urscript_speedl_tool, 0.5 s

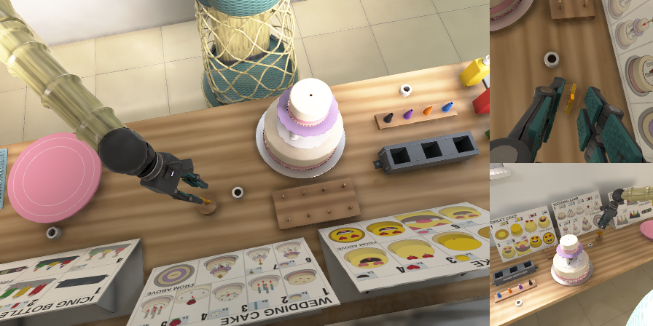R -170 765 199, 40 91 -11, -27 0 -96, 28. Base. Camera 915, -5 94 33, 100 6 0

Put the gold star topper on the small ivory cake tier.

speedl(in_tool([-0.008, 0.004, 0.019, 0.01, 0.00, 0.00]), a=5)
rq_move(192)
set_base([0.000, 0.000, 0.000])
